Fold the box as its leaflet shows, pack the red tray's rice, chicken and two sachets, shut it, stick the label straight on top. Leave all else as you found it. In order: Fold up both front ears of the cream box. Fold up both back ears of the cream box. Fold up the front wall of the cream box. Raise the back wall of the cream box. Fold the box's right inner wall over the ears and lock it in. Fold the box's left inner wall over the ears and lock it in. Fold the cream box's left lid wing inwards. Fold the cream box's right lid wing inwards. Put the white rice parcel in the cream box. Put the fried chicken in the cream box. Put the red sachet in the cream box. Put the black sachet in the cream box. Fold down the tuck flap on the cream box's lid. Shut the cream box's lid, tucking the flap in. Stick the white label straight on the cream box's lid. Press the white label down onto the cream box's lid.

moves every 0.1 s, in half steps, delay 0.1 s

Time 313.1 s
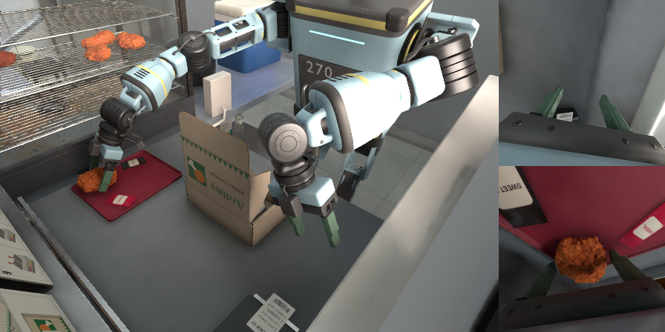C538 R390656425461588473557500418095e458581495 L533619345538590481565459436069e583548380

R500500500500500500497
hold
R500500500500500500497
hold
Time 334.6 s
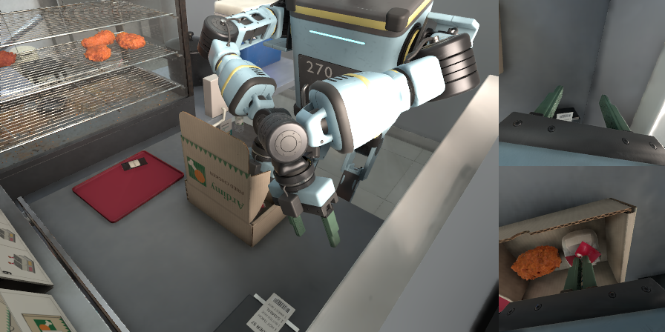C538 R504645395481596479575500434004e479563469 L533619345538590481565459436069e583548380

R498502499
R497502501
hold
hold
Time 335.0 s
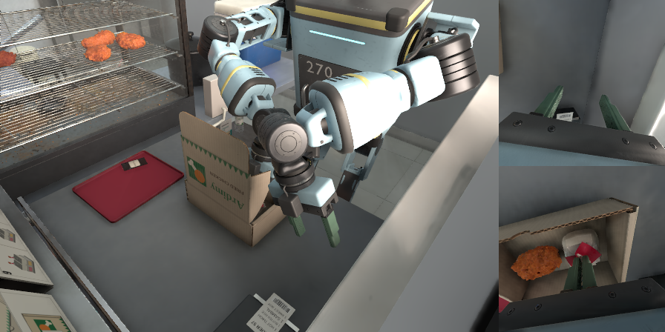C538 R504645395481596479575500434004e479564469 L533619345538590481565459436069e583548380

hold
hold
R500500500500500500533
hold
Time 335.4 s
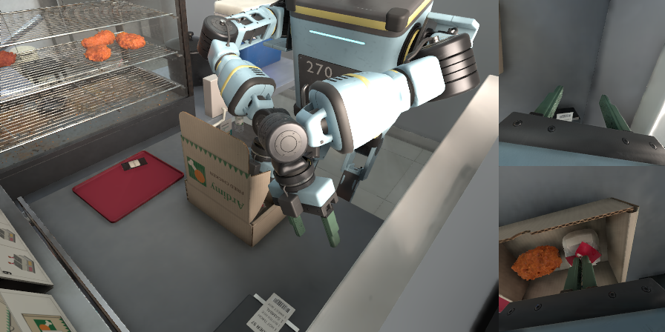C538 R504645395481596479575500434005e478564469 L533619345538590481565459436069e583548380

hold
hold
hold
hold
R498486512
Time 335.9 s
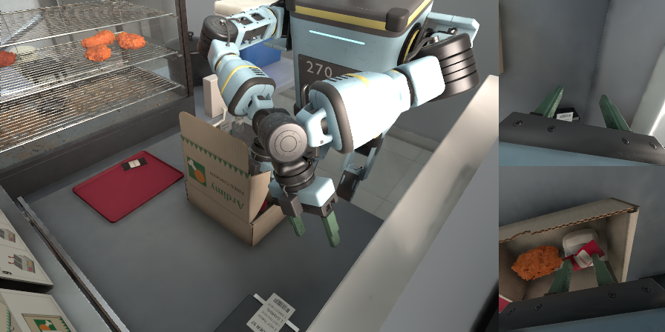C538 R504645395481596479575500434037e478564469 L533619345538590481565459436069e583548380

R496452544
R484432575
R462446601
R439472614501506498500
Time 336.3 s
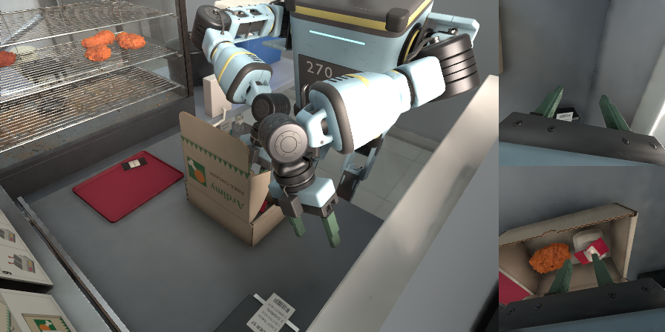C538 R502637403481596478575500434037e472556475 L533619345538591481565459436069e583548380

R419488612501522498500e430476600
R405492603503538499500e445478594
R396496593503548499500
R391500585503556499500
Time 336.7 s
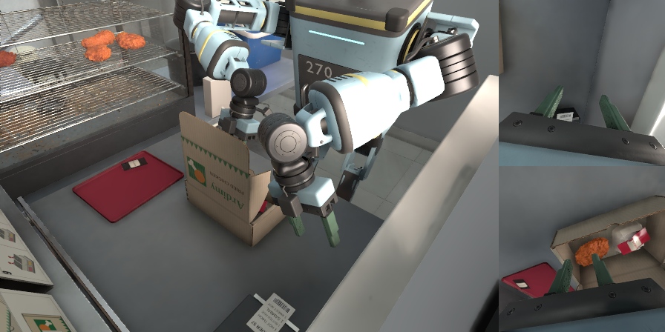C538 R487633427479596481565499424037e457550495 L533619345538590481565459436069e583548380

R385506576502562501500
R383508560502568501500
R381514538502576501500e488510532
R378520522500582500500e495514507
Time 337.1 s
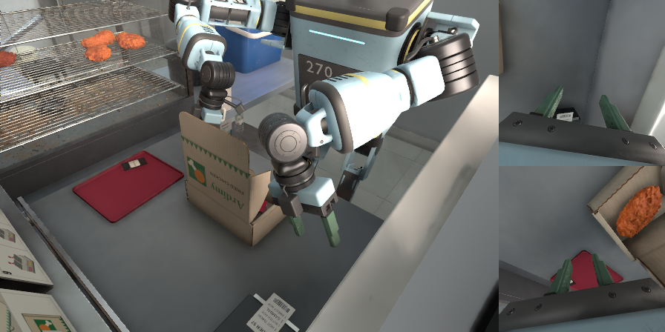C538 R463633442473596493525500403037e450551513 L533619345538590481565459436069e583548380

R377522513500584500500
R377522513500584500500
R382524513500582500500
R389522511500578500500
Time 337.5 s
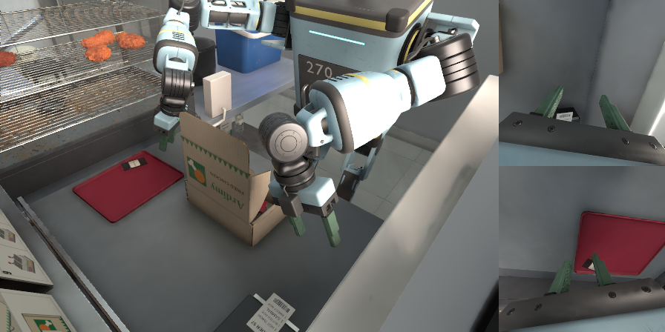C538 R436638446475596511464501407037e450556512 L533619345538590481565459436069e583548380

R407518509500566500500
R422516507499554502500
R430512505499546502500
R454508502500530500500
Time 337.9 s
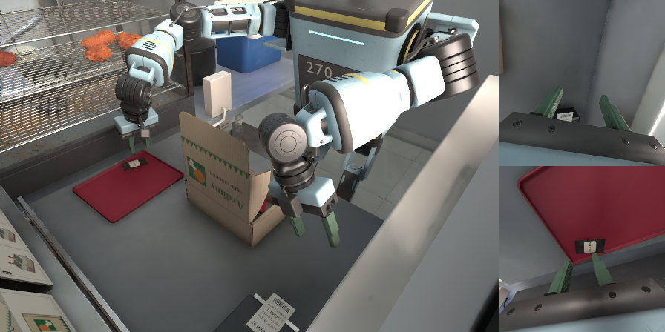C538 R415642449484596522423501436037e452564504 L533619345538590481565459436069e583548380

R483504500500512500500
hold
hold
hold
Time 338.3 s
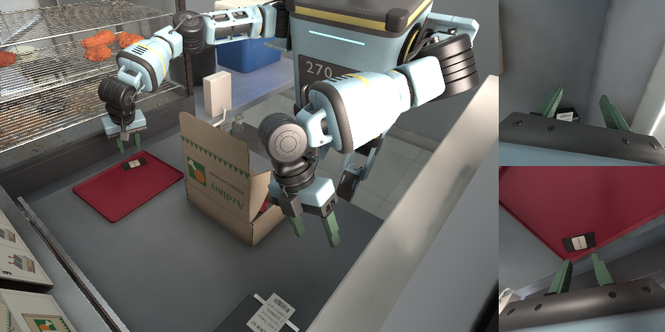C538 R409643449487596524415502448037e454567499 L533619345538590481565459436069e583548380

hold
R500538500
R500572500
R502570501
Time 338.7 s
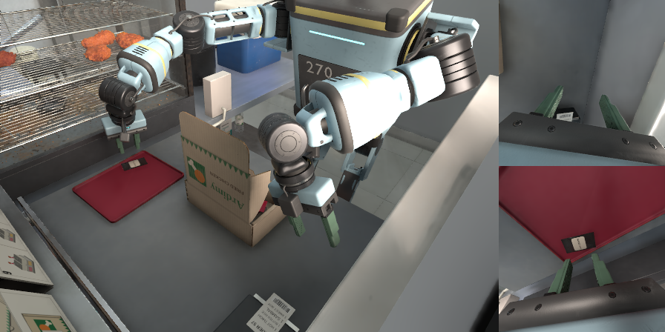C538 R409646449487596524415501448037e454569499 L533619345538590481565459436069e583548380

R500540500499500502500
R499526502
R499524504
R499516502
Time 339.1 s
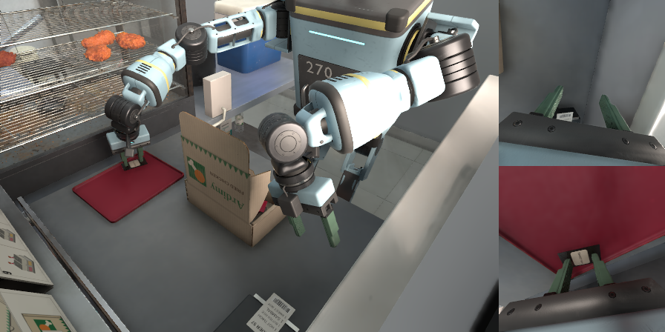C538 R409657450486596524415501448037e456576497 L533619345538590481565459436069e583548380

hold
hold
hold
hold
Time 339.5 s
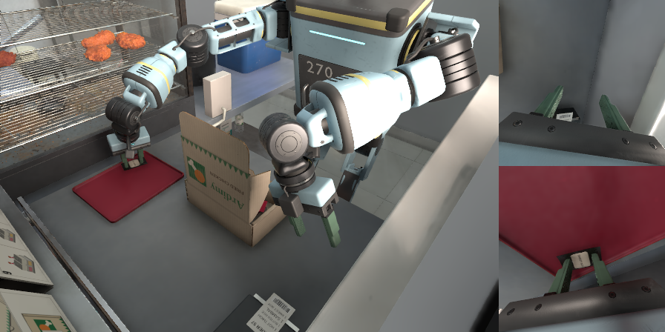C538 R409658450486596524415501448037e457577496 L534619345538591481565459436069e583548380

R499508502500500500490
R499508502500500500490
R499508502500500500490
R499508502500500500490
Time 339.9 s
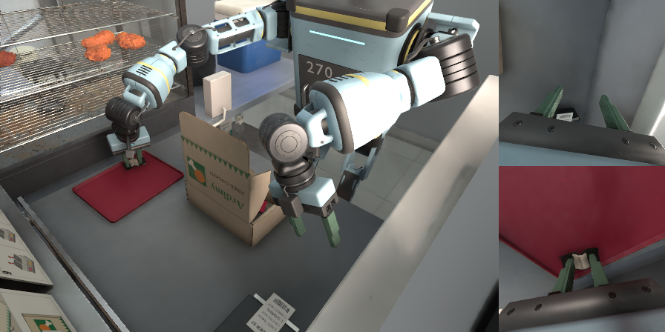C538 R409658450486596524415501448028e457577496 L534619345538590481565459436069e583549380

R499508502500500500490
R500508500502500501491
R500508500502500501491
R502508501500498500495
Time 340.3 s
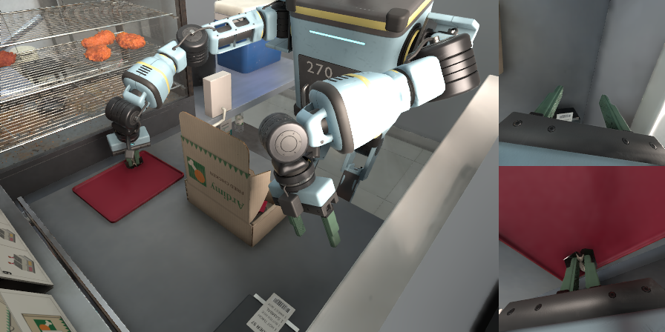C538 R409658450486596524414500448011e457577496 L534619345538590481565459436069e583548380

hold
R502510501501500498504
hold
R502508501501500498497
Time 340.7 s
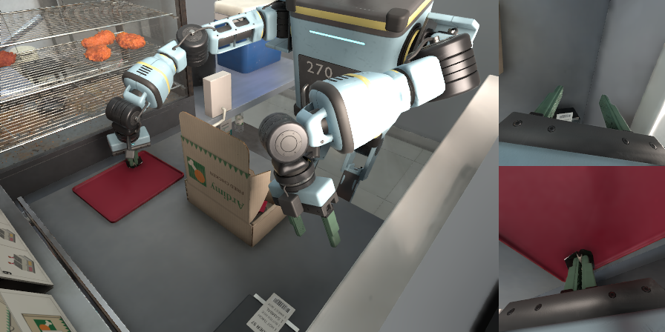C538 R409658450486596524415500448005e457577496 L534619345538590481565459436069e583548380

hold
R498502499500500500505
hold
hold
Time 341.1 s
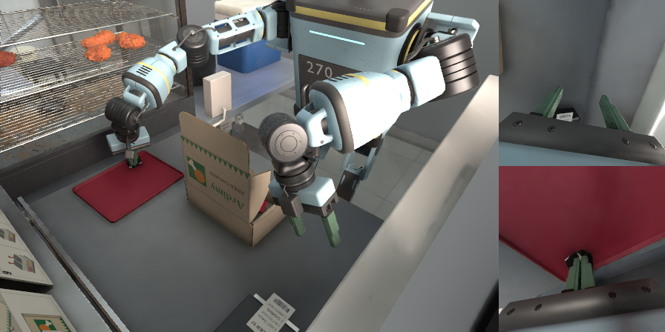C538 R409658450486596524415501448002e457577496 L534619345538590481565459436069e583548380

R500502500500500500497
hold
hold
R502504501500500500505
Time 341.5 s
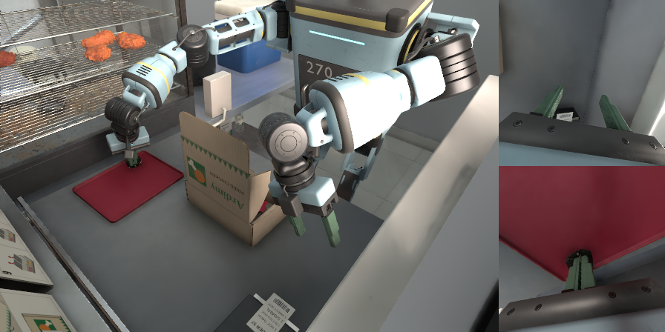C538 R409657449486596524415500448002e457577495 L534619345538590481565459436069e583548380

R502492501
R500462500
R502434501500498500497
R511422500500494500500
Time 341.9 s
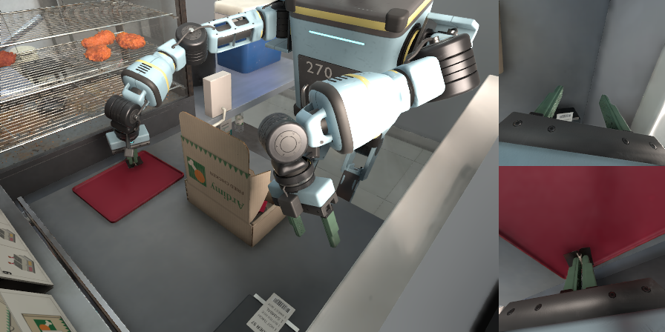C538 R409654449486596525415500448005e456574497 L533619345538590481565459436069e583548380

R531432497501484498505
R557454492501466498500
R576472491501452498500
R592478488501440498497
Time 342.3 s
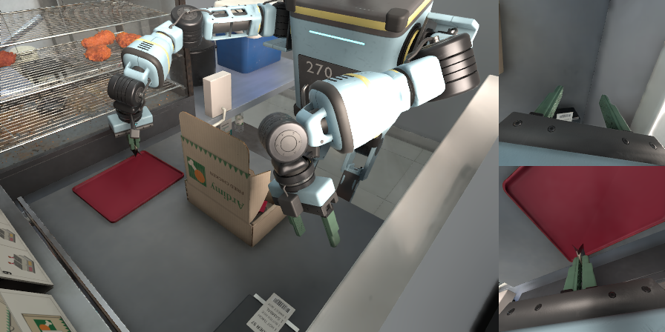C538 R416640448483596522422501437004e452563504 L533619345538590481565459436069e583548380

R608476486501432498500
R620478484501426498505
R624478483501424498500e499468515
R622478482501426498500e504470501
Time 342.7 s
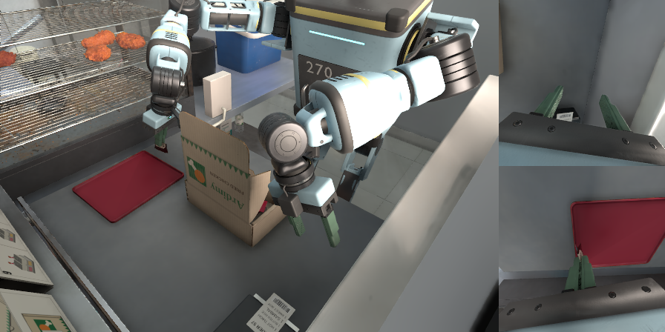C538 R438635446475596512461501408004e450556512 L533619345538590481565459436069e583548380

R622480478501426498500e506478490
R617484461498430499500e512486468
R612494442501438498500e523490440
R608496425501442498500
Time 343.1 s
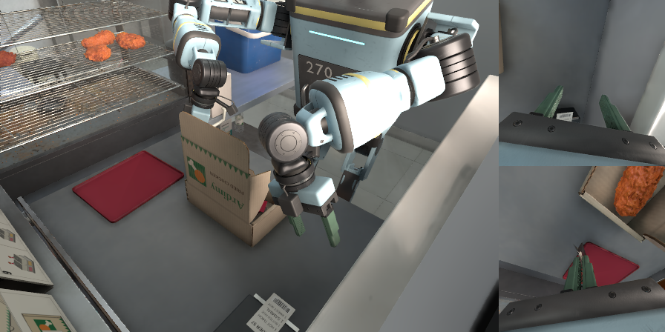C538 R463631440473596497514501401004e451551509 L533619345538590481565459436069e583549380

R605500420501444498500
R578508412501452498500
R537510398498466499497
R504532412498480499500
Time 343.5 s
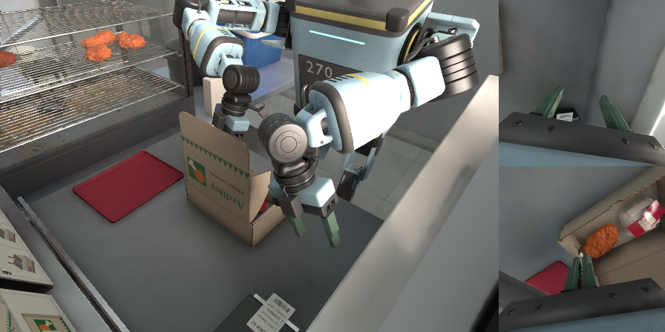C538 R484630423477597487553501415004e459552493 L534619345538590481565459436069e583548380

R489564444500492500505
R487570478
R493550495
R496526500498502499497
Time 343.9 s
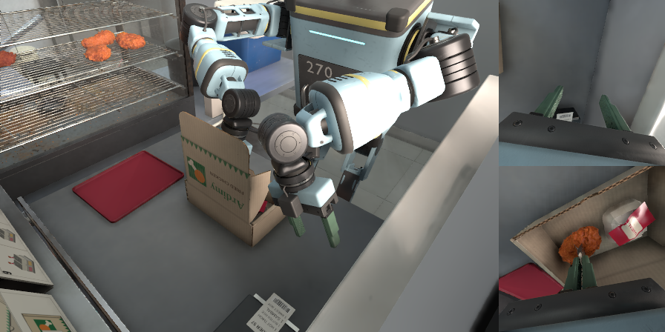C538 R484641410479597485560501420004e464560483 L533619345538590481565459436069e583548380

hold
R497504501500500500505
R500502500
hold
